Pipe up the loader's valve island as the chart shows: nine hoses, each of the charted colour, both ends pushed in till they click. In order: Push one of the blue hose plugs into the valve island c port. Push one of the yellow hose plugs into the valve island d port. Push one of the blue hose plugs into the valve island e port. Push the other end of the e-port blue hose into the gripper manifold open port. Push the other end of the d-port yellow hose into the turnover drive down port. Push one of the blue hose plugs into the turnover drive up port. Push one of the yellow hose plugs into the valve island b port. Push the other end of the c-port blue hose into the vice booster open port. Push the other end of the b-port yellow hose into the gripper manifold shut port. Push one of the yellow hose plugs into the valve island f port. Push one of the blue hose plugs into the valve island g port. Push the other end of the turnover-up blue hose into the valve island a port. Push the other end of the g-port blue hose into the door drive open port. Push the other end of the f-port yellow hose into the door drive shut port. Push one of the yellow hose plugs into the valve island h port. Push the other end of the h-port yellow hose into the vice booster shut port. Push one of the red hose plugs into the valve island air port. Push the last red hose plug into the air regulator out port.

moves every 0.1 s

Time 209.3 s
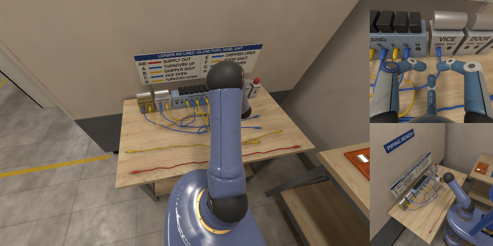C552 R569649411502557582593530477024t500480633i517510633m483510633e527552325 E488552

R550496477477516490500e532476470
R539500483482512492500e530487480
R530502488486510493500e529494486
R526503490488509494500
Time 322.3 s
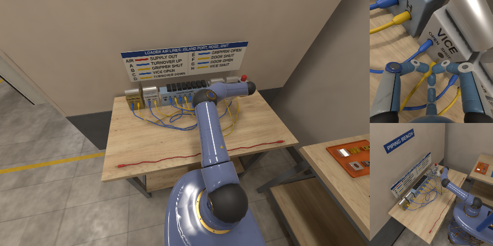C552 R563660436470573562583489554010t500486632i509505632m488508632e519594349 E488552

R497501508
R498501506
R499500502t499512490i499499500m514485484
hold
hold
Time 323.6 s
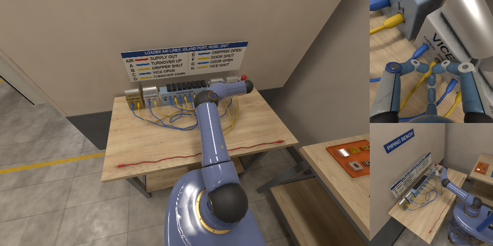C552 R562661440470573562584489554010t500486632i509505631m488508632e521595350 E488552

Rt499513489m515484482
Rt499515487i497498499m517484480
R499500500501500501500t499517486i494496497m519482477
R499501501508503506500t499517486
R499502501515505511500t499515488i496498499m516484481
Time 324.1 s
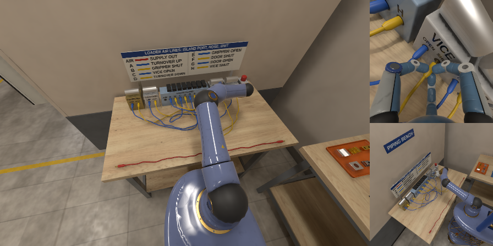C552 R562661441468565568586490550010t500486632i509505631m488507632e521595350 E488552

R499501500518507513500t499513489i498499500m514484483
R500500501518508513500t499511491i499499501m513486486e503503501
R500500501519508511500t499511491
R500500501517507508500t499513490i500499500m515486484
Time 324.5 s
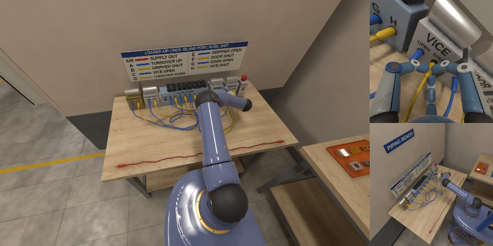C552 R561660441467538586592493538009t500486632i508504632m487507632e522595350 E488552

R500499502507503504500t500514492i486492486m519490486
R500499504497499501500t500515491i485491484m520489484
R499499507495498499500t500517489i484491483m522487481
R498500508i485491485
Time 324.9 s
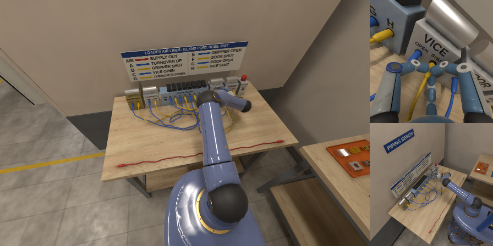C552 R561660442467538586592495538008t500487632i506503629m487508633e523596351 E488552

R498500509t500517488i486492488
R498499510
R497500509
hold
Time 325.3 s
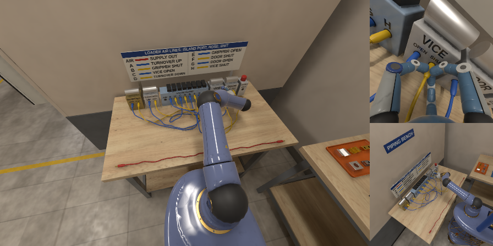C552 R561660444466539586592495538007t500486633i505502627m487507633e524596351 E488552

R499500501
R500500496e497500500
R500500496e497503501
R500500497500500500500t500515488i488493490m521487482e498501500
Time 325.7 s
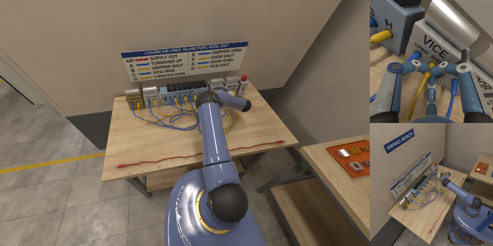C552 R561661443466538586592495538007t500487634i505503628m487508634e523596350 E488552

Rt500516486i486492488m523486479
hold
Rt500513490i489494491m518489485
Rt500505497i496498497m507496496
R501500496t500499500i501500500m499500500
R502499494t500498500i501501500m499500500
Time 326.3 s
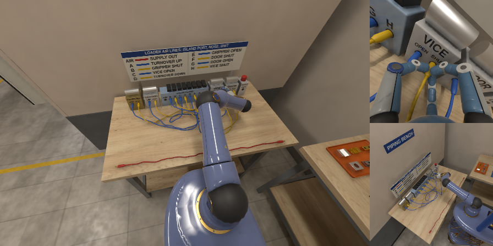C552 R561660442466538586592495538008t500486634i505503628m487509634e523596350 E488552

R503496492t500498499i502501500m498500499
R507490490t500498499i503502500m498501499
R507485487500499500500t500494499i506504501m495503499
R496477479500494498500i508505503m496502500
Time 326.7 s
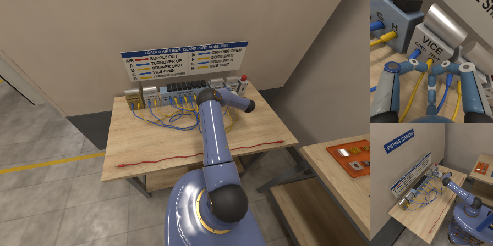C552 R563655437465538586592495540017t500482633i510506629m483511633e523593349 E488552

R481473470500489495500i508504504m498500500e484477491
R468477465500486493500t500499500i506503503e475479489
R460484463499484492500e472481488
R456489461499483492500i502501501e471482486
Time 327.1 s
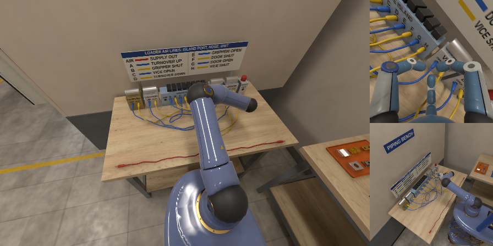C552 R549647421453543577581485557024t500480633i516509632m482510633e513583345 E488552

R454492460500483493500e470485485
R453495462500484493500e470487484
R453496462499484493500e468488481
R453498462499484493500e468490480
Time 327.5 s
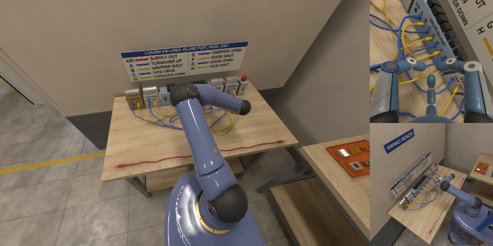C552 R529645404442548566564477573024t500480633i517510632m482510633e500576337 E488552

R452499462499484493500e468490477
R452500462499484493500e469491475
R453500462499484493500e467491471
R452500462500484493500e468493468
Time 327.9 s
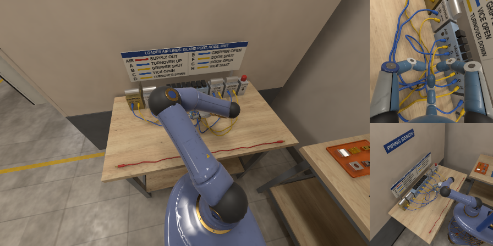C552 R508645387435555552544471585024t500480633i517510632m482510633e485572326 E488552

R451502462500484493500e468494465
R452503462499484493500e469495462
R453503462499485493500e471495458
R452504462499485493500e472496455
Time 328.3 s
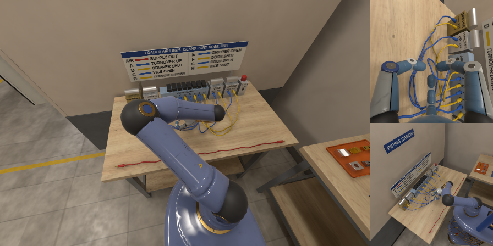C552 R487646369432563537521468592024t500480633i517510632m482510633e472569308 E488552

R452505462499484493500e475497453
R453505463500485493500e478500450
R453505463500485493500e481502448
R453507462500485493500e485503448
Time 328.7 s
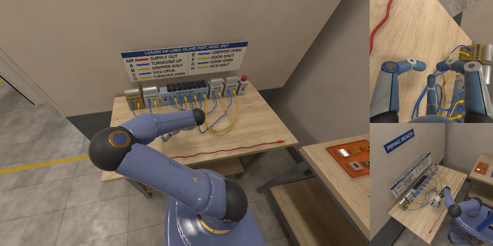C552 R466649353432570522496467594024t500480633i517510632m482510633e462569286 E488552

R453508463500484493500e489505450
R453508463499484492500e493506452
R454509464499484492500e495507455
R455511465500484492500e496510460
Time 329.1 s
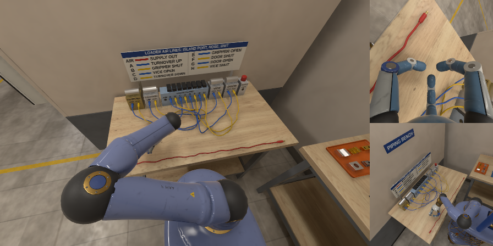C552 R446653336438578506470469590024t500480633i517510632m482510633e458572264 E488552

R456514466500484493500e497512466
R464517471500485494500e497513477
R475517479500488495500e496512487
R487511489500494497500
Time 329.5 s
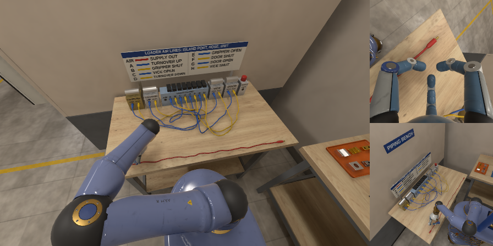C552 R432661324446584495450473582024t500480633i517510632m482510633e456578253 E488552

R496504497
R500500500
hold
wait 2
R481511491500497500500
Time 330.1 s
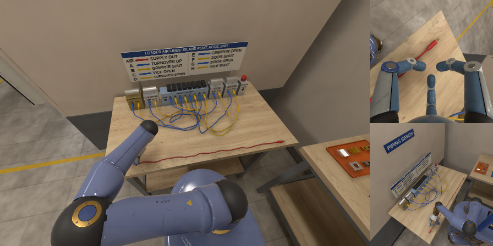C552 R431661324446584495450473582024t500480633i517510632m482510633e456578252 E488552

R464523482499494500500e495517490
R466530483500495500500e493523492
R479530489500497501500e493520497
R490519495e495512500
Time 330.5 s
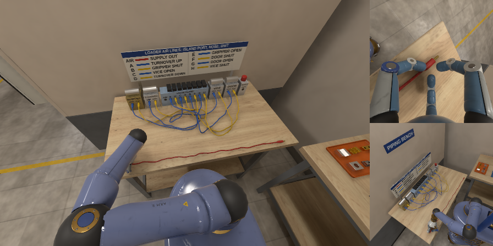C552 R418672318447584490444474578024t500480633i517510632m482510633e454586250 E488552

hold
R500501499
hold
hold
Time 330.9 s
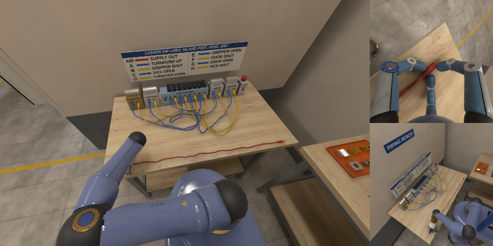C552 R417674317446584490444473578024t500480633i517510632m482510633e453587249 E488552

R500503500500499500500
R500506500t500503499i498499500m503498499
R500505500t500506500i496498500m505497500
hold
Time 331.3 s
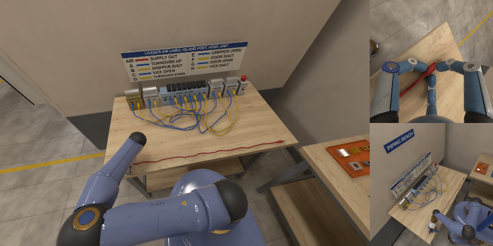C552 R417675317446584490443473578020t500482632i516509632m485510632e453588250 E488552

R499504500t500504500i496498500m503497500
Rt500499500i501500500m504496500
Rt500502498i497498498m503497498
R499503500500499501500t500503498i495497497m503497497
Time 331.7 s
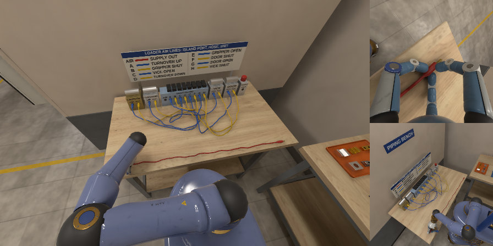C552 R417675317446584490443473578015t500484632i515508632m489508633e453588250 E488552

R499498499499499504500
R500491500499500507500i496498499
R501483500498500511500m504496497e502491506
R502479500498500512500t500503498m505496496e502491507
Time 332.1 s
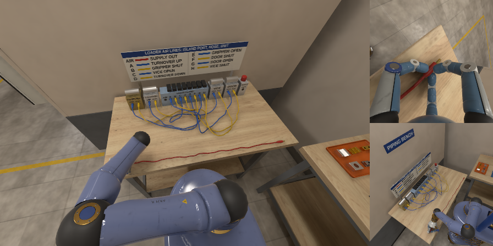C552 R417671317438578488446469578012t500485632i511506630m488508632e453585252 E488552

R501486501499500508500t500505498i498499500m506495496e502493506
Rt500505497i498499499m507494495
Rt500506497i497498498m507493494
Ri496498498m508493493
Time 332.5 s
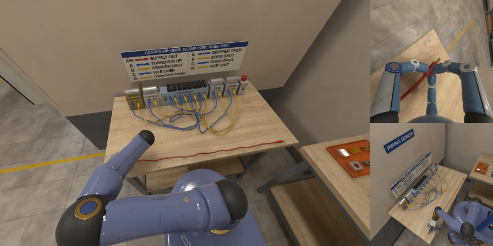C552 R417667317433573488448466578011t500486632i511506630m489508632e454583253 E488552

R501498501499501502500t500507496m508492493
R505488506499505510500m509492492
R510478514500510517500t500508495i497498499m510491491
R518474525503515519500e502490515
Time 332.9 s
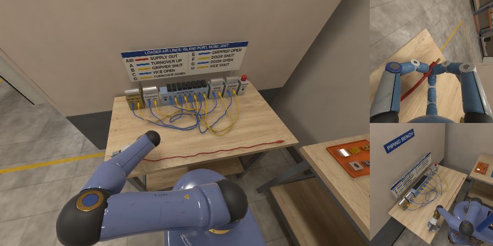C552 R419662320423563493460460582010t500486632i509505629m489508633e455580257 E488552

R523476533505520518500t500509494i496497498m511490489e500495514
R527479540507524515500i495497498m512489488e501495514
R530482545508525511500t500510493e500497512
R531485548508526507500i495497498m513488487e500499508
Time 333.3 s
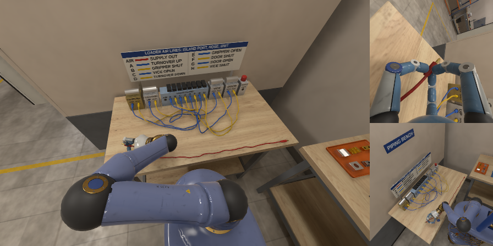C552 R428653335413545521494448585009t500486632i509505629m489508633e455578263 E488552

R531488550508527503500t500511492i494497498m513488486e500499504
R531490551506527499500i494497497m514487485e501499500
R530492552505527497500t500512491e500500498
R530494552504527494500i494496497m515486484e500500498
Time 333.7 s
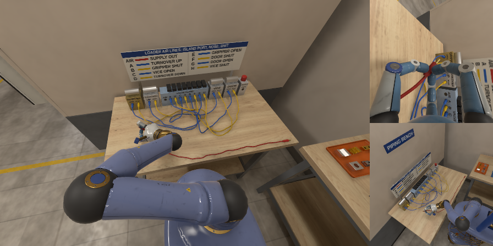C552 R444648361430539560530440574009t500486632i508505629m489507633e455577265 E488552

R529496552502527492500t500513490m516486483e500499500
R528498553499527490500i494496498m517486482e501497505
R527501553495527488500t500514489m517485481e504493514
R526505553491526486500m518485480e509484527
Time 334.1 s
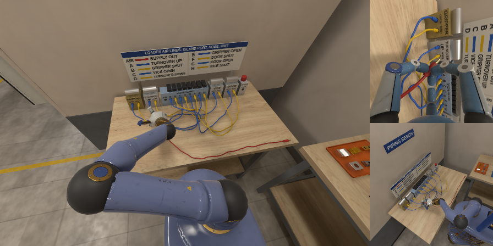C552 R456647382459546579546435561008t500486632i507504627m488507633e456576269 E488552

R524508551489524485500t499515487i495498500m519484478
R520512546487521486500t499516487i497499502m519484477
R515513541486518488500i499500504
R510512537489515492500t499516487i501501506m518484478
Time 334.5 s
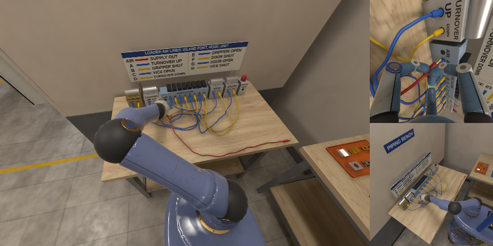C552 R468654405501566575552436556005t500486632i504502624m489507633e468564293 E488552

R506515532493511495500i503502507
R503516519496506497500t499514488i504502508
R501509508t499514488i505503509m517484478
Rt499512490i506503509m515485481
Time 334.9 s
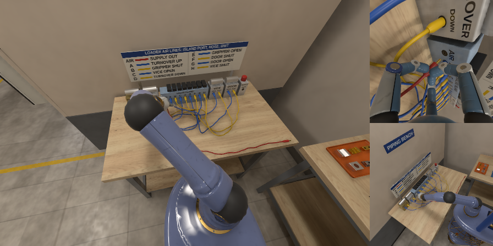C552 R470660414512570570555437554005t500487632i504502625m489507633e475565308 E488552

R500500499500500501500t499510491i507504508m512487485
hold
R500499500t499511491
Rt499511490i502501505m514486483
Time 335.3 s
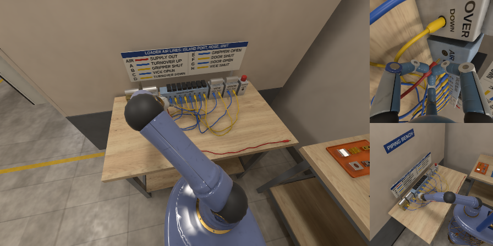C552 R470660414512570570556437554009t500486632i509505629m488507633e475565308 E488552

Rt499512490m515486482
Rt499512490i498499502
Rt499512490m515486481
Rt499512490
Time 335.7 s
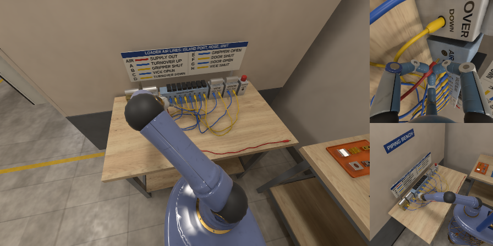C552 R470660415512570570556437554010t500486632i510506631m489507633e476565308 E488552

hold
R499501504501503500500t499512490m515486482
R497503513503507500500e487518503
R496504515504508500500e486521504
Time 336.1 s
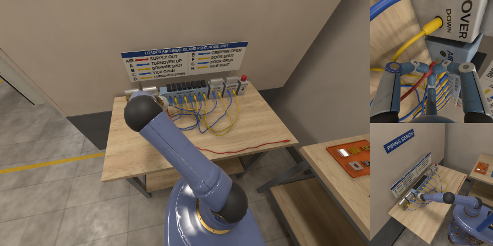C552 R469660417515569571559436550010t500486632i510506631m489507633e473568309 E488552

R497502508
R500500502t500512493i488493491m516490488
Rm515491488
hold
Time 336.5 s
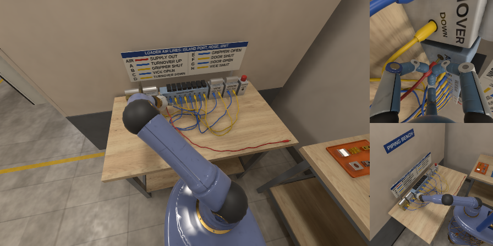C552 R468661419518568571560435546008t500486633i507504628m489508634e472571310 E488552

Ri492495495m515490487
Rt500511493i496498500m514489488
Rt500510494i501501504m511489490
R501501500t500509495i502501505m510489491
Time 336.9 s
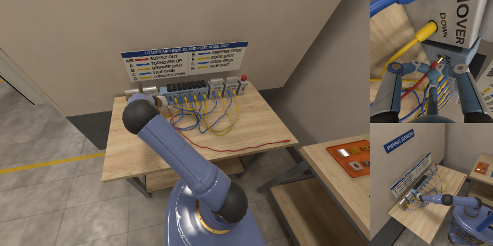C552 R468661419518568572560435546001t500488633i500500622m492510633e472571310 E488552

R503503500t500508495i503502506m509489492
R502503500t500507496i504502506m508490493
R501501500m507490493
Rt500506496i505503506m506491494
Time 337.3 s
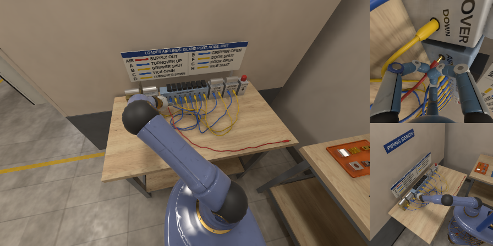C552 R469662419518568571560435546001t500488634i500500624m492510634e471571310 E488552

Rt500506497i506503507m505492495
R500500500500501500500t500505497i507504507m503492496
R500500500499504500500t500505497
R500500500497508500500
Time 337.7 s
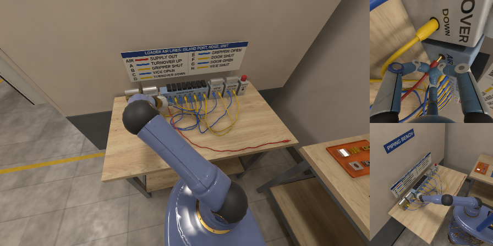C552 R469662419520568571561435545003t500487635i502502626m492510635e472572311 E488552

R499499499496510499500t500505497i505503506m503493496
R499499499496510499500i504502505
R499500499497506500500t500505497
hold
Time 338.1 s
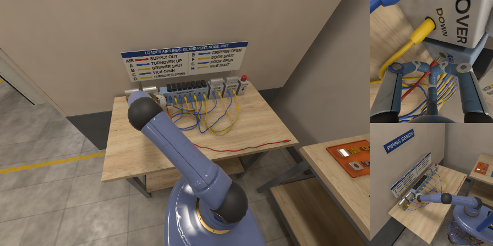C552 R469662419529571564567437540006t500487635i506504629m490509635e474573314 E488552

R500500500499501500500t500504497
Ri502501502m503494496
hold
R500499500501500500500
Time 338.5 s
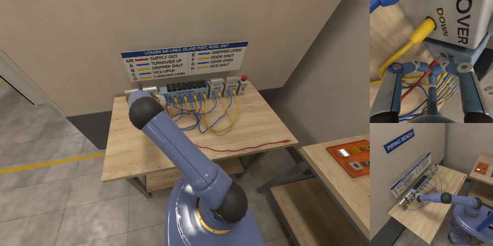C552 R469662419529572563567438540008t500487635i507504631m490509635e474573315 E488552

R498497500503499500500t500505497i500500501m504494496
R496496500505497501500t500506496m505494495
R497497499505497501500
hold
